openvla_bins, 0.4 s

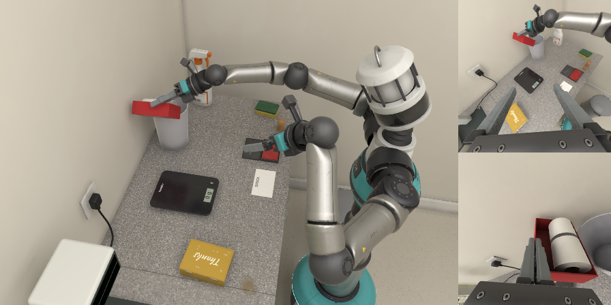R -247 -162 1323, -89 37 25, 26 0 96, 1. L 83 -27 1022, -48 6 88, 81 -36 47, 80. Camera 1152, 1 -69 -73

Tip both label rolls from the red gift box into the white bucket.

131 113 133 98 124 135 0 128 128 128 128 128 128 255
